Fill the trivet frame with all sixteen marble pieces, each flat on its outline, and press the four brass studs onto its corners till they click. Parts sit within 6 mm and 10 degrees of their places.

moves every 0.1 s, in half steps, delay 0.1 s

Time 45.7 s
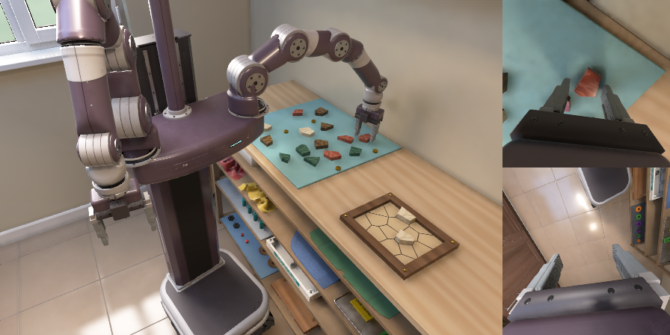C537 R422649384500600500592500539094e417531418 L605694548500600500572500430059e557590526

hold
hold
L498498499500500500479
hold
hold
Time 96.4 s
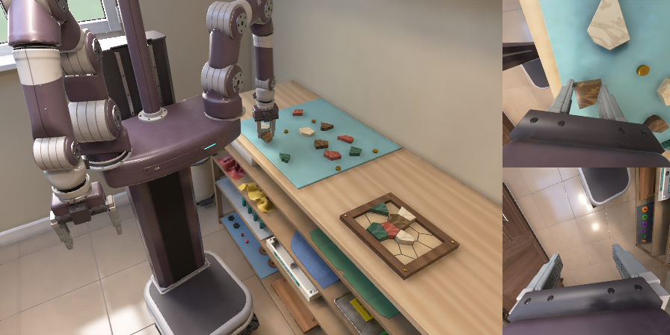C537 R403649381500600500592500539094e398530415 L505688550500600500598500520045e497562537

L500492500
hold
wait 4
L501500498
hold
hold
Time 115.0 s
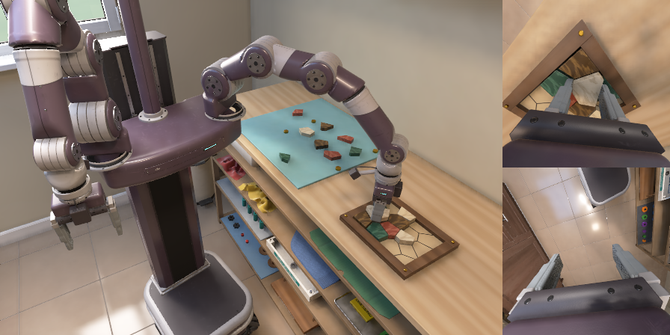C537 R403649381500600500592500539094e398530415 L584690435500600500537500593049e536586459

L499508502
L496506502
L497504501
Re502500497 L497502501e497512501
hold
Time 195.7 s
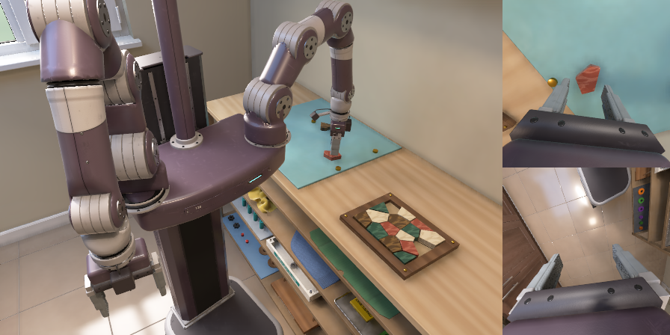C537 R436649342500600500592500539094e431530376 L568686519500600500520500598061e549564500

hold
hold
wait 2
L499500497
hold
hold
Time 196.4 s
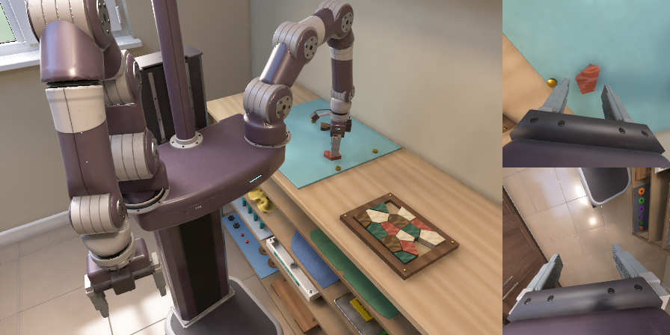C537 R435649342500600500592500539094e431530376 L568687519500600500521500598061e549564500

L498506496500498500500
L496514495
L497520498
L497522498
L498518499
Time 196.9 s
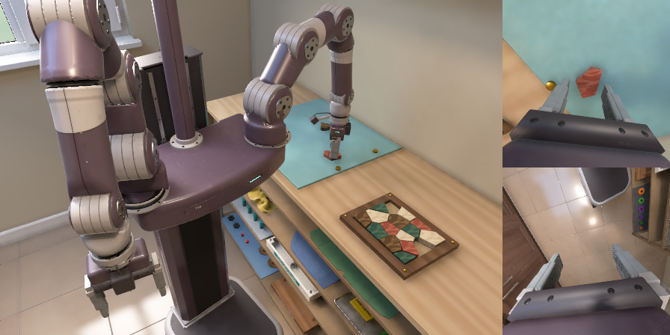C537 R435649342500600500592500539094e431530376 L568692518500600500520500598061e550568501

L500512500
L498506499
hold
hold
L499498497500500500480
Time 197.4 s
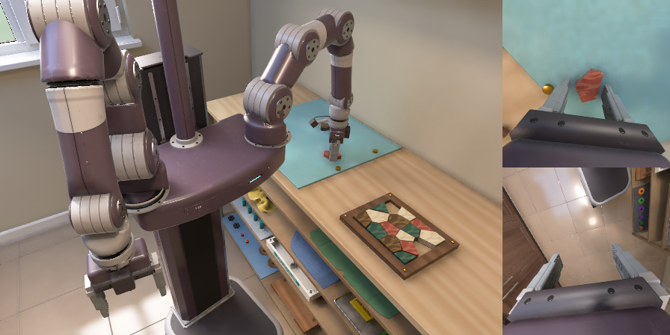C537 R435649342500600500592500539094e431530376 L568693518500600500520500598061e551569501

hold
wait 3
L498498499500500500495
hold
L498494499
L498486499
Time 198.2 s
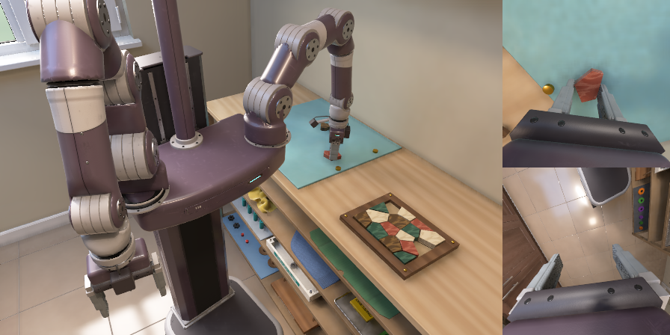C537 R436649342500600500592500539094e431530376 L568693518500600500520500598044e551569501

L498478499
L499474497
L499474497
L498480499
L498488499
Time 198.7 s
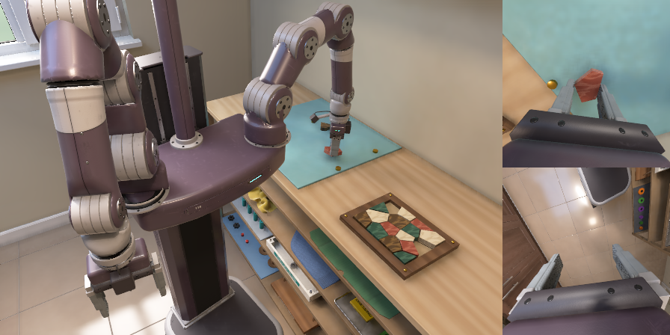C537 R435649342500600500592500539094e431530376 L568687518500600500520500598044e549564500

hold
hold
hold
L505490487500490500500
L513482468500478500500
L527476437500458500500
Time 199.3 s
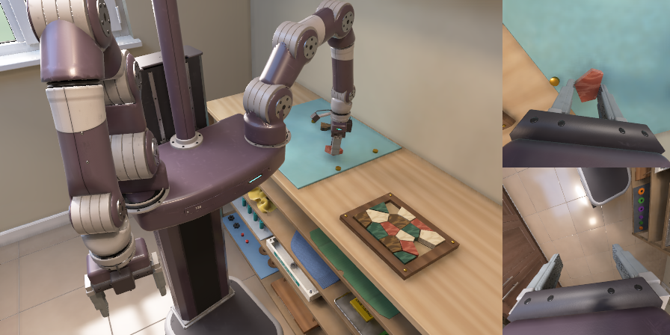C537 R435649342500600500592500539094e431530376 L569685515500600500512500599044e550562497

L539472407500436500500
L546476391498424499500
L549480383498418499500
L550488381498418499500
L550494384498418499500
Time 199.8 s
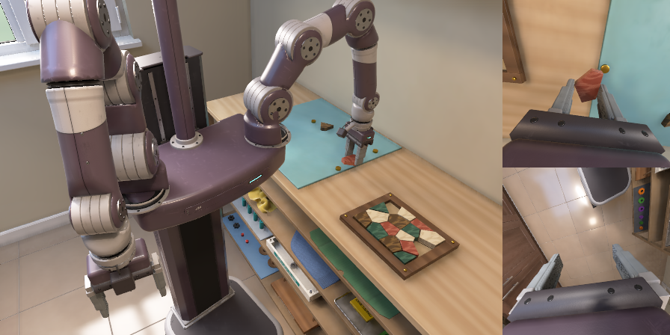C537 R436649342500600500592500539094e431530376 L583680484499600501440499580044e558557477

L551498382497416498500
L552500380497416498500
L551508382497418498500
L549514390499420497500
L541520408498434499500
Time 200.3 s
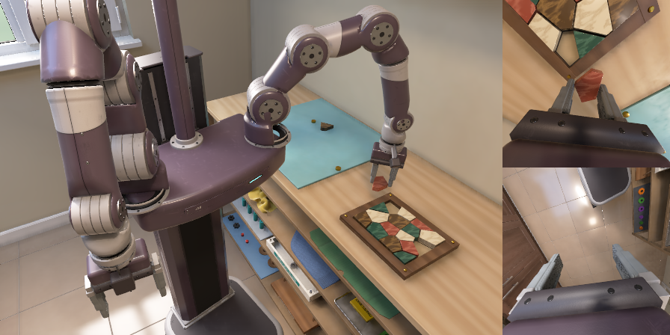C537 R436649342500600500592500539094e431530376 L597682457500600501402499522044e566561455

L529522429497450498500
L516520461497472498500
L505512487498490499500
L501504498
hold
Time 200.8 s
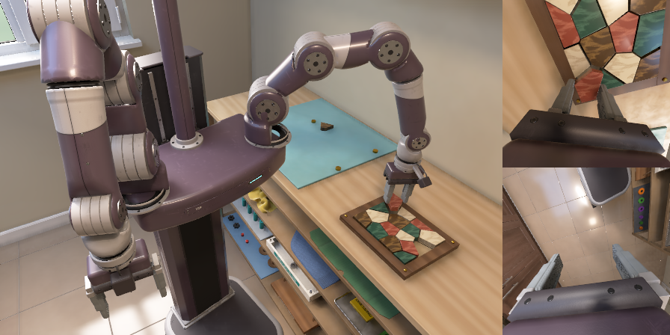C537 R436649342500600500592500539094e431530376 L601687447500600500400500498044e569566449

hold
hold
hold
hold
L496498502
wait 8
L498498499
L499502497
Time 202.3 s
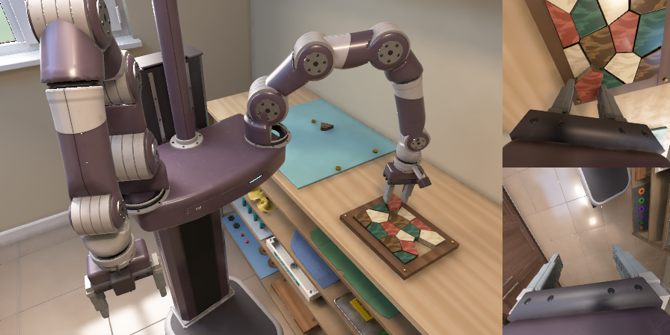C537 R436649342500600500592500539094e431530376 L601687447500600500400500498044e569566449

L499506497
L499508497
L500508500
L499508502
L497508501
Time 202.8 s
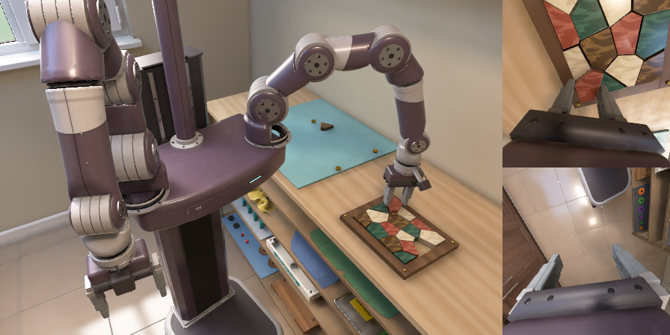C537 R436649342500600500592500539094e431530376 L601689447500600500400500498044e570569449

L497506501
L497504501
hold
hold
L498498499501500498514
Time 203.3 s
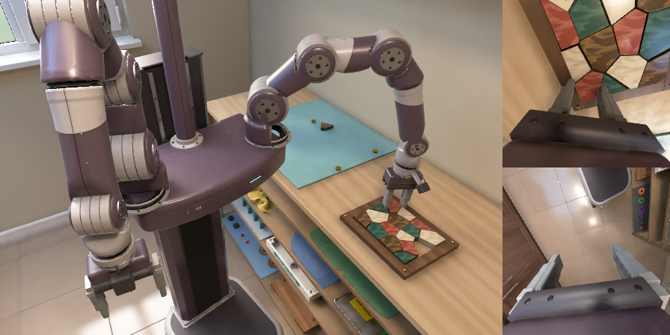C537 R436649342500600500592500539094e431530376 L601691447500600500400500498044e571570449

L498498499501500498505
L497498501500500500500
L497490501
L497478501500500500511
L497466510500498500500
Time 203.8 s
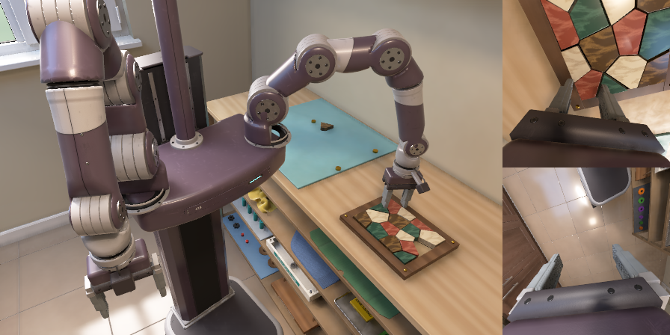C537 R436649342500600500592500539094e431530376 L601690447500600500400500498049e570568449

L492456526500494500500
L485458554500488500500
L477466584500482500500
L472480606500476500500
L469492618500474500500
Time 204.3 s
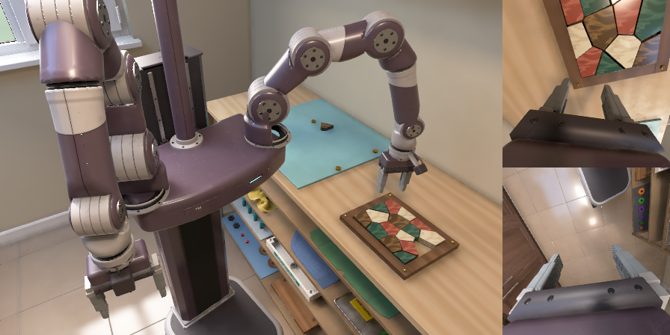C537 R436649342500600500592500539094e431530376 L598680460501600500401501487060e565560460

L470498621502472501500
L468498620502472501500
L468500620502472501500
L469500623502472501500
L468498620502474501500
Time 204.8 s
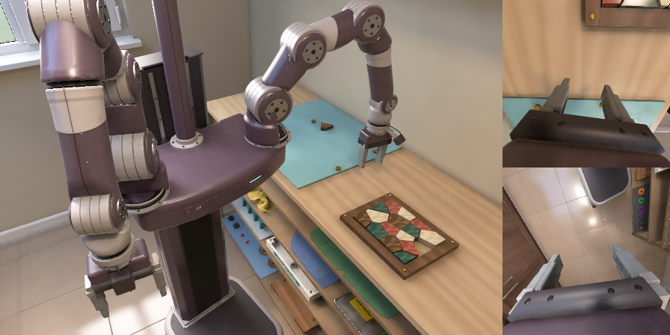C537 R436649342500600500592500539094e431530376 L590680493501600499407500462060e559560482

L470498621502474501500
L468498620502472501500
L467498622502472501500
L470498621502472501500
L471498619503472499500
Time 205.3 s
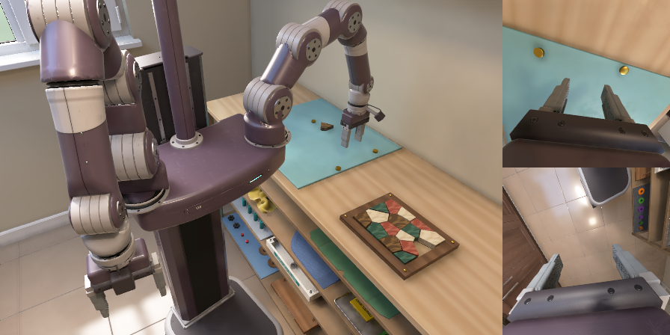C537 R435649342500600500592500539094e431530376 L581680525500600499420499440060e551565501

L468500620504472500500
L468500620503474502500
L469504618502474501500
L472512618503472499500
L475520601503476499500
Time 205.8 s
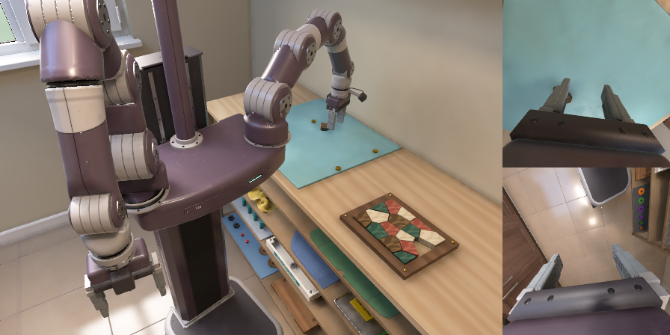C537 R435649342501600500592500539094e431530376 L573681557500600499437499422060e543578516

L479524580502482501500
L487522548503488499500
L494518519
L500508504
L500502500502500501500
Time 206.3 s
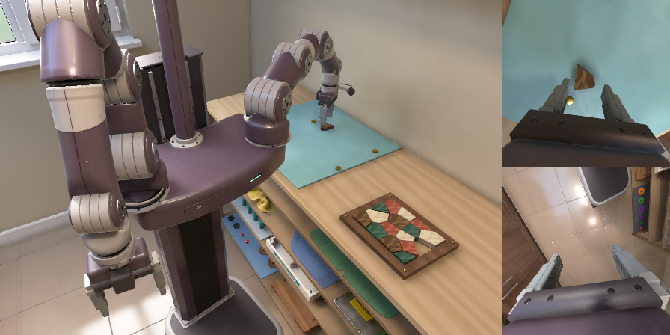C537 R435649342500600500592500539094e431530375 L569687572501600499447500415060e541589522

hold
hold
hold
hold
L500498496
L501498494
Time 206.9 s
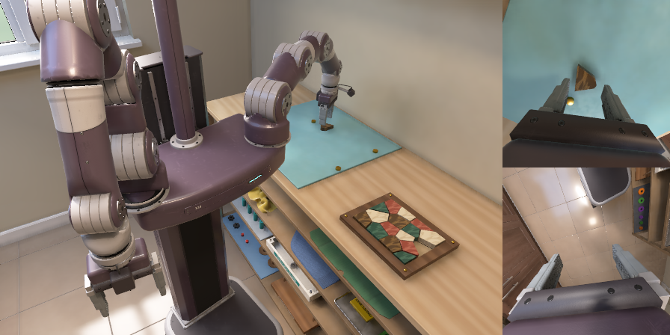C537 R435649342500600500592500539094e431530376 L569687572500600500447500415060e541589522

hold
hold
L502506497500498500500
L503514495
L503520495
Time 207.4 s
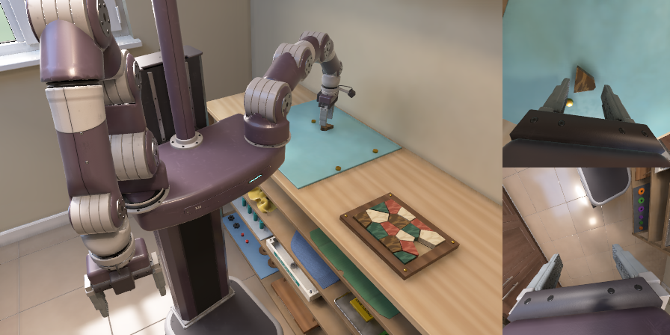C537 R435649342500600500592500539094e431530376 L570689571500600500448500415060e542591522

L502522497
L501518498
L498512499
L498504499
hold
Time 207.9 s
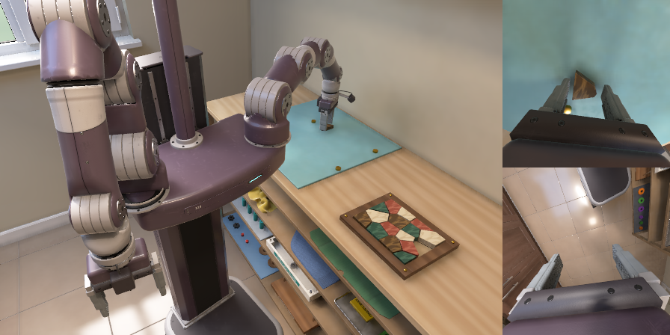C537 R435649342500600500592500539094e431530376 L570693572500600500448500415060e542595522

hold
L499498497500498500480
hold
hold
hold
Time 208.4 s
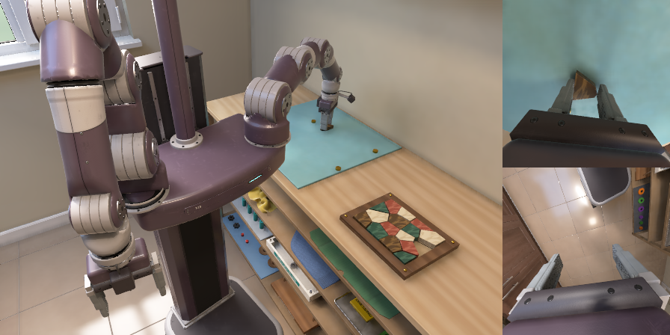C537 R435649342500600500592500539094e431530376 L570693571500600500449500414044e542595522

hold
L501498498501500498494
hold
L499496497
L499492497
L498480499
L498472499
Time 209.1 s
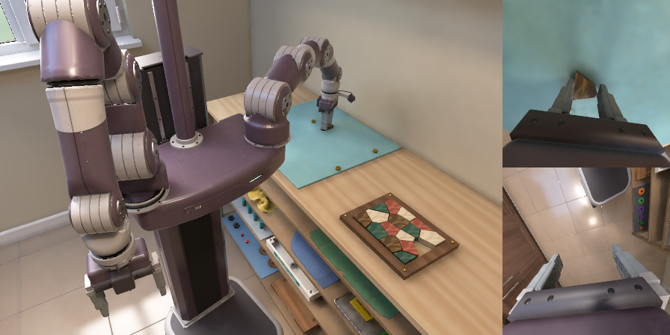C537 R435649342500600500592500539094e431530376 L570692571501600500449500414044e542593522

L499472497
L499476497
L499484497
L499492497
hold
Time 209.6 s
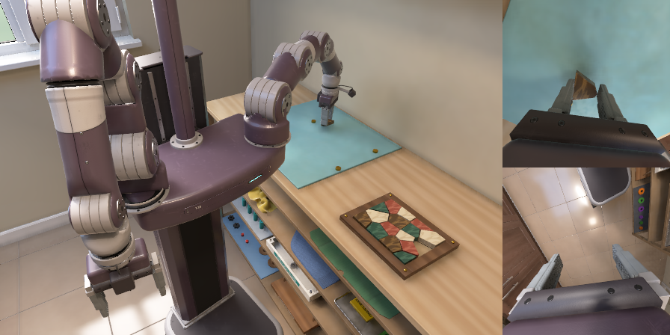C537 R435649342500600500592500539094e431530376 L570687571501600500449500414044e541589522

hold
L503490483502506501500
L507482463502514501500
L513474429499526502500
L519470398497536501500
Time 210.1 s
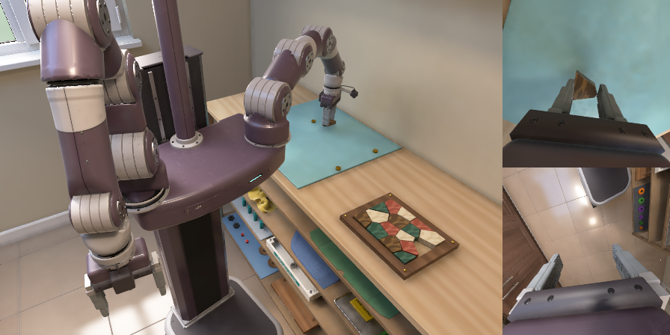C537 R435649342500600500592500539094e431530375 L572684564500600501440501420044e543581518

L525474376500542500500
L524480369499546502500
L526488365497548501500
L527496368497548501500
L527500368497548501500
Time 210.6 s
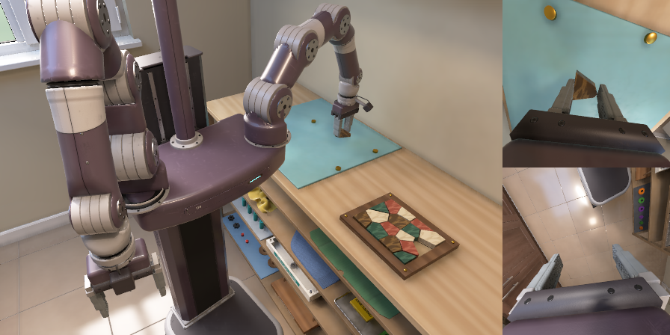C537 R435649342500600500592500539094e431530376 L580680530500600501412501453044e550565501

L525500367497548501500
L525500367497548501500
L525498367497548501500
L525498367497546501500
L525500367498546499500
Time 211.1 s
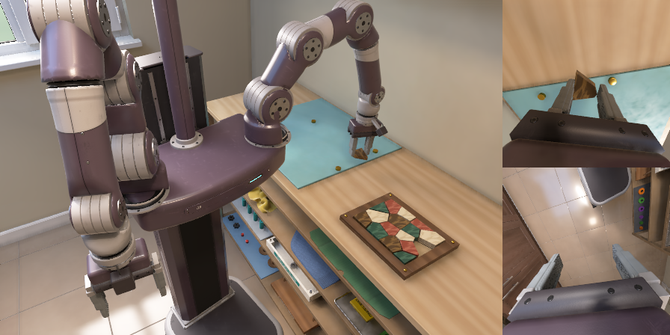C537 R436649342500600500592500539094e431530376 L587680495500600501400500495044e559560480

L527500368498548499500
L527498368497548501500
L525498367497548501500
L524500369497548501500
L525500367497548501500
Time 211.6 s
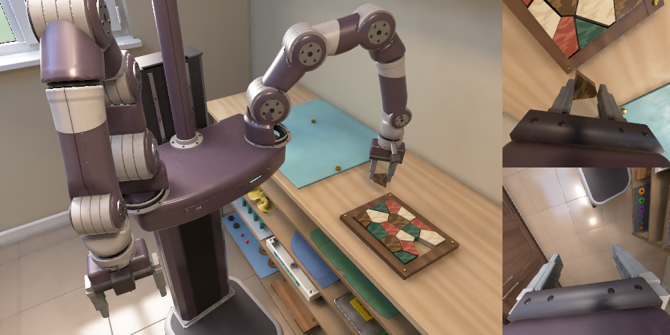C537 R436649342500600500592500539094e431530376 L595680460499600501408499539044e564560457

L527498368498548499500
L527498368498548499500
L525500367497548501500
L526506370497548501500
L525514376497546498500
